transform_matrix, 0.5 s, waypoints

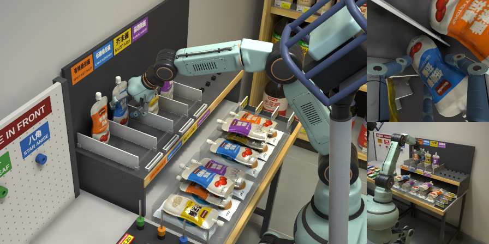R 663 120 262, 61 2 -79, 79 3 61, 71, tips 0 -41 147, 39 21 147, -39 22 147. Base. Camera -100 1261 1214, 34 -72 -60, -89 -46 4
matrix: -0.032 0.789 0.614 0.663 0.999 0.027 0.018 0.120 -0.002 0.614 -0.789 0.262; gripper: 0.071; thumb: 0.000 -0.041 0.147; index: 0.039 0.021 0.147; middle: -0.039 0.022 0.147
base: 0.000 0.000 0.000

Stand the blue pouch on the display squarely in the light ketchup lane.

matrix: -0.047 0.787 0.615 0.664 0.999 0.038 0.027 0.120 -0.002 0.615 -0.788 0.264; gripper: 0.047; thumb: 0.000 -0.032 0.146; index: 0.028 0.016 0.145; middle: -0.029 0.017 0.145
